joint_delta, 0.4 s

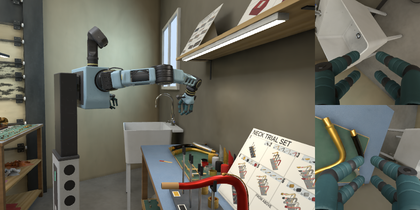R joints 100 46 -105 73 -54 71 112, 574 -202 276, 4 50 -87, 4 87 50, 9, tips 19 -13 131, 19 12 131, -19 13 131, -19 -13 131. L joints -36 60 53 102 67 -68 11, 431 612 260, 60 16 -79, -71 -35 -61, 24, tips 18 20 131, 19 -20 131, -19 -20 131, -19 20 131. Torso joints 825. Base. Camera -377 -1395 427, 53 84 -7, 85 -53 1

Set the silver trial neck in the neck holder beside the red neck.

R500500500501500500501499t500500500i500499500m500500500r500500500 L506539538435625347456499t500500500i500500500m500500500r500500500 B500500500
